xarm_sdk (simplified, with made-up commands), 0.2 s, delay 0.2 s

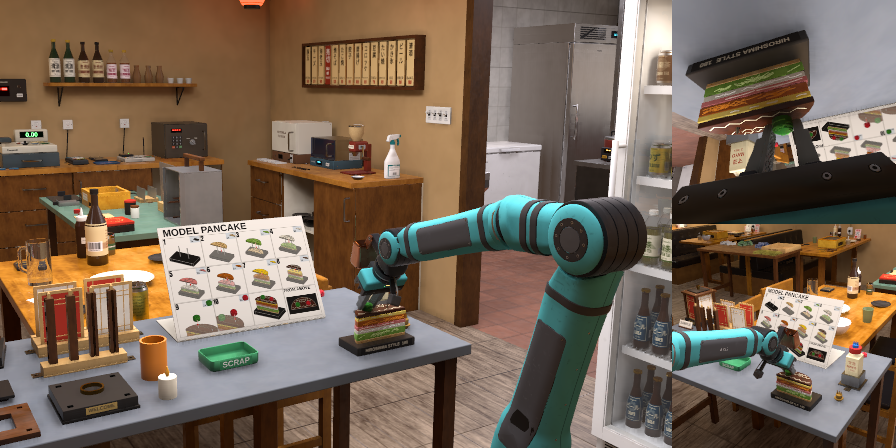R 561 30 114, 64 3 -77, -5 100 0, 24. Base. Camera -963 861 645, 88 -43 -19, -44 -90 1
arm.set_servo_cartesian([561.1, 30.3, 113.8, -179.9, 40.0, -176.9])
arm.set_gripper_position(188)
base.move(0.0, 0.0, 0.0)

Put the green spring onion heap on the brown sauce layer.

arm.set_servo_cartesian([560.8, 30.3, 112.0, -179.9, 40.0, -177.0])
arm.set_gripper_position(281)
